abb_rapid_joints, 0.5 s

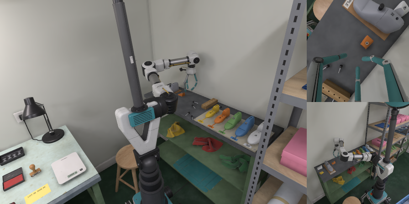R joints 112 7 82 104 80 97 142, 416 -636 78, 9 4 -100, 28 -96 -2, 48, tips 0 -47 200, 19 11 200, -19 11 200. Torso joints 237. Base. Camera -764 304 813, 78 -39 -49, -49 -87 -9
MoveAbsJ [111.5,6.8,82.1,104.4,79.9,96.7,141.8], vmax, fine, tool0;
g_MoveTo 48.0;
Set_thumb [0.0,-47.2,199.7];
Set_index [19.1,11.0,199.8];
Set_middle [-19.0,11.0,199.7];
Set_torso [237.2];
Set_base [0.0,0.0,0.0];

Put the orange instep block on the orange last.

MoveAbsJ [107.9,5.8,86.3,97.9,86.8,94.4,162.1], vmax, fine, tool0;
g_MoveTo 47.7;
Set_thumb [0.0,-47.0,199.7];
Set_index [18.5,11.0,200.0];
Set_middle [-18.8,11.5,199.8];
Set_base [0.0,-0.1,0.0];
